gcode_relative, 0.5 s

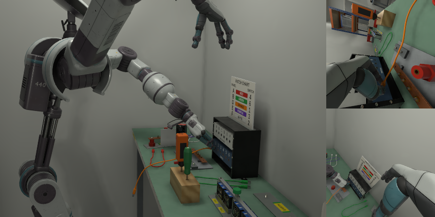R 500 -334 1456, 0 0 -100, 100 0 0, 119, tips 21 -14 152, 30 130 154, 6 130 155. L 698 -120 962, 65 -27 -71, 34 94 -5, 0, tips 22 -45 153, 25 -72 156, 9 -56 78. Base. Camera -346 -1419 1470, 50 85 -19, 86 -50 2

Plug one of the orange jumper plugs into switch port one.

T2 G91 G1 X1.2 Y0.3 Z1.8 A-0.2 B0.0 C0.1 S0.0
M100 (base) 0.3 -0.1 0.0
